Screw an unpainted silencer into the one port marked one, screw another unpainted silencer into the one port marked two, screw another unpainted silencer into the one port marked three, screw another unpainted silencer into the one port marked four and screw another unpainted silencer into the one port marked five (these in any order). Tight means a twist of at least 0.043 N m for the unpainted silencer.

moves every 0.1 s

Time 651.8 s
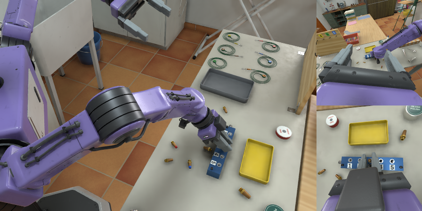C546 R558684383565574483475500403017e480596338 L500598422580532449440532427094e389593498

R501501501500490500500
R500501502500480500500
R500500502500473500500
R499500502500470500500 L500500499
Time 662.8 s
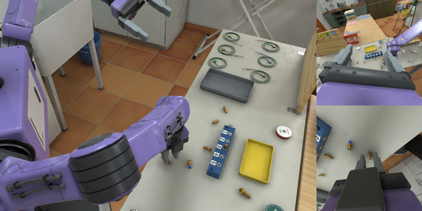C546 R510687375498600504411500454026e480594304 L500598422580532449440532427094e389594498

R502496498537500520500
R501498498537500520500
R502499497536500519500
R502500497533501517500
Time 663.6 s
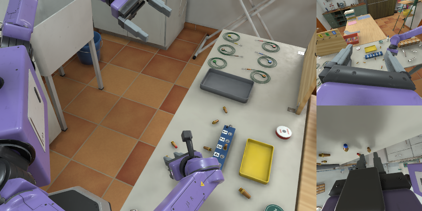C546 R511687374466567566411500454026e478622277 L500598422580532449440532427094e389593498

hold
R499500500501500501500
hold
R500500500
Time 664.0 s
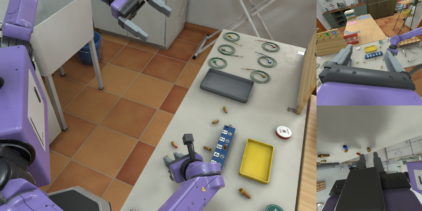C546 R510687374465564568411500454026e478623277 L500598422580532449440532427094e389593498

hold
R499502502500500500494
R497506505
R495510508
R495512509
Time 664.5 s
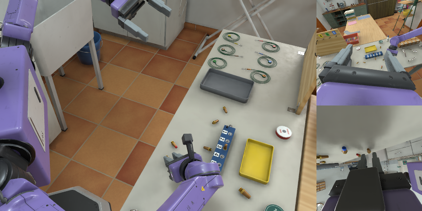C546 R510689375465564568411500454020e478624278 L500598422580532449440532427094e389593498

R496511507
R498508504
R499506502
R499504501
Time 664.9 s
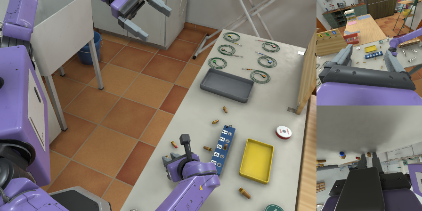C546 R509692377465564568411500454020e479625279 L500598422580532449440532427094e389593498

hold
hold
R500501500500500500493
hold
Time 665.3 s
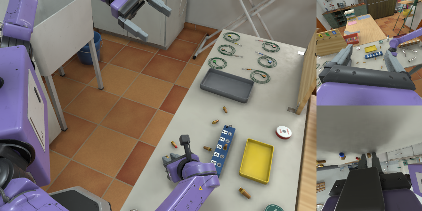C546 R509692377465564568411500454014e479625279 L500598422580532449440532427094e389593498

R500501500500500500495
hold
R500501500500500500497
hold
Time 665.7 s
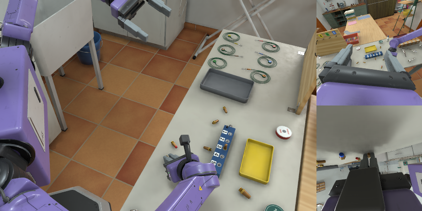C546 R509692377465564568411500454008e479625279 L500598422580532449440532427094e389593498

R500501500500500500497
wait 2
R501497500501500498500
R503493500502500495500e496495495
R508489499505500487500e491495488
R513488497508501478500e487497483
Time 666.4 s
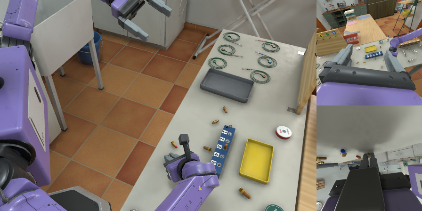C546 R510691377468564570411506454008e478624277 L500598422580532449440532427094e389593498

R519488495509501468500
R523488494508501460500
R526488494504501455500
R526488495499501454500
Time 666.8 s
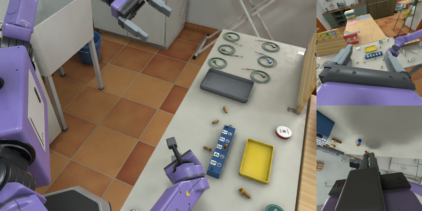C546 R517687375497566575422546457008e472624269 L500598422580532449440532427094e389594498

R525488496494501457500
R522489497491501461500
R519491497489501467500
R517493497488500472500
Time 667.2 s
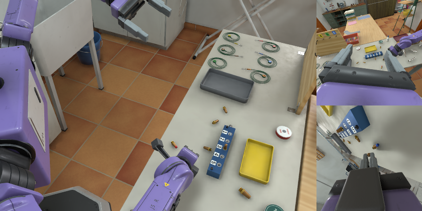C546 R525684373530566569450572452008e469617268 L500598422580532449440532427094e389594498

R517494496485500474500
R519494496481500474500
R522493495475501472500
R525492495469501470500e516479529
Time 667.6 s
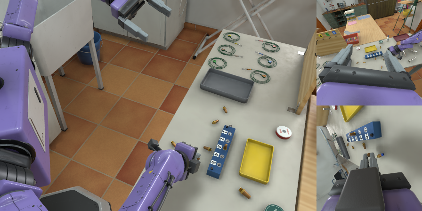C546 R531682372549568555473572436008e471611272 L500598422580532449440532427094e389594498

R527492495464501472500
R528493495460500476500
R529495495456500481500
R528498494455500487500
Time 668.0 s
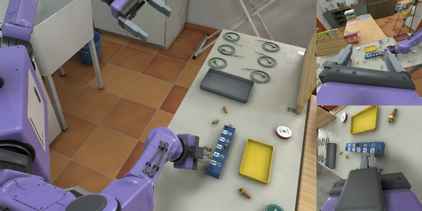C546 R540680370569568525491542410008e477599289 L500598422580532449440532427094e389593498

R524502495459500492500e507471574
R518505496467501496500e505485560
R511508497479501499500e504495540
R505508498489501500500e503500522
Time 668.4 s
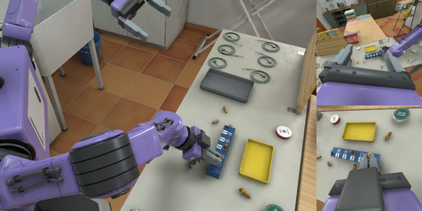C546 R547681369574568497492504400008e479592310 L500598423580532449440532426094e389594498

hold
R500503499
hold
hold
R500502500
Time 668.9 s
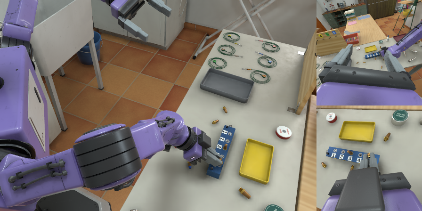C546 R547683368573568494492500400008e480592313 L500598422580532449440532427094e389594498

R500504500
R500505500
R500505500
hold
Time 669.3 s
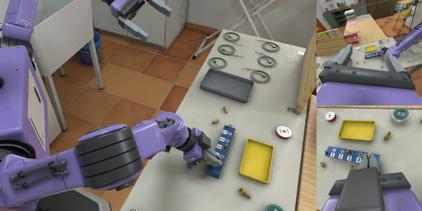C546 R547684368574568494492500400008e480593313 L500598422580532449440532427094e389594498

R500503500500501500500
R500502500500508500500
R500502500500516501500
R500502501500522501500
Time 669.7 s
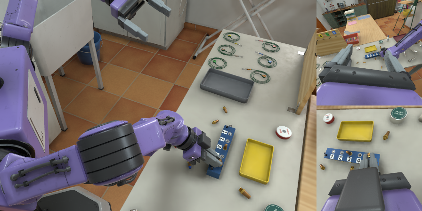C546 R547684369573567489484500401008e481593316 L500598422580532449440532427094e389594498

R500502501500524501500
R501502501500525500500
R501502501500525500500
R501502501500525500500
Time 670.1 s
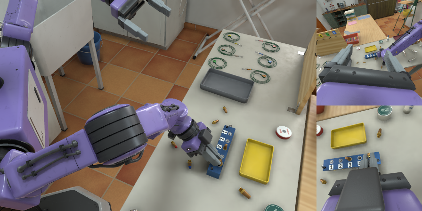C546 R548684369567567468457500410008e482596327 L500598422580532449440532427094e389594498

R500502501500525500500
R500500501501525500500
R500498501501523500500
R500497500501516501500
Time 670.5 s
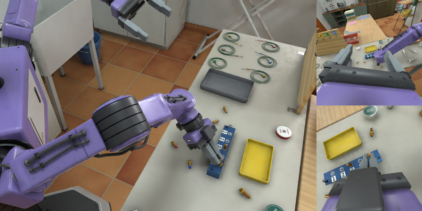C546 R548684369555567450433500426008e482600337 L500598422580532449440532427094e389594498

hold
R500499500500503500500
hold
hold
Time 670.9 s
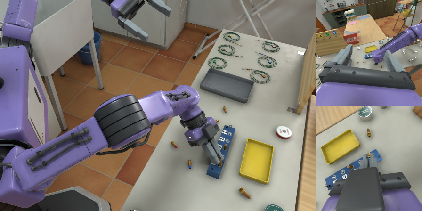C546 R548684369551568447427500431008e482601339 L500598422580532449440532427094e389594498

hold
R500499500
hold
R500498499
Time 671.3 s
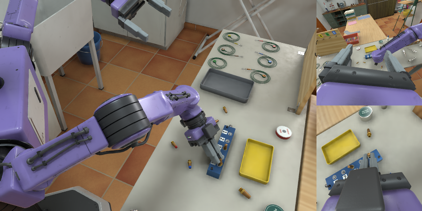C546 R548684369551568447427500431008e482601339 L500598422580532449440532427094e389594498

hold
hold
hold
R500499499502492502500
R499498499503483504500
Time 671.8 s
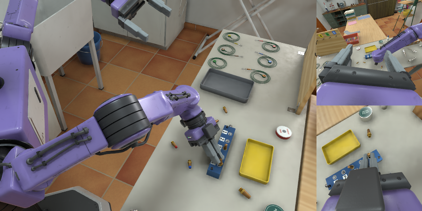C546 R548683369551568448429500430008e482601338 L500598422580532449440532427094e389594498

R499497498505474507500
R498497499506468509500
R498497499506464510500
R498498499505464510500
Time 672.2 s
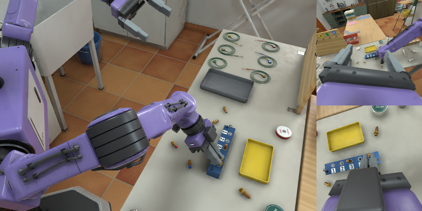C546 R548682369559576471456500410008e482595322 L500598422580532449440532427094e389594498

R498499499503467509500
R498500499502472508500
R499500500501481506500
hold
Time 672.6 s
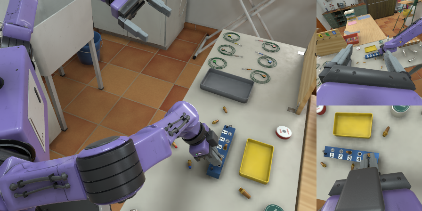C546 R547682368557582494489500401008e481595308 L500598422580532449440532427094e389594498

hold
R500500500
hold
hold
hold
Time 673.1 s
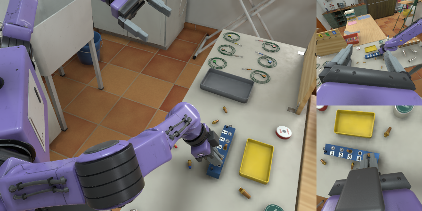C546 R547682368556583496492500400008e481596307 L500598422580532449440532427094e389594498

hold
R499501500
hold
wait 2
R500502500
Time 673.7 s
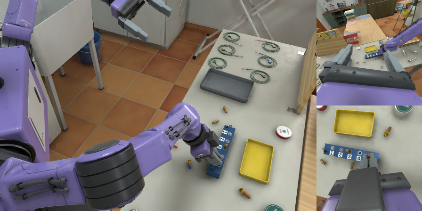C546 R547682368556583495492500400008e481596307 L500598422580532449440532427094e389594498

R499503500
R499504500
R499504500
R499504500
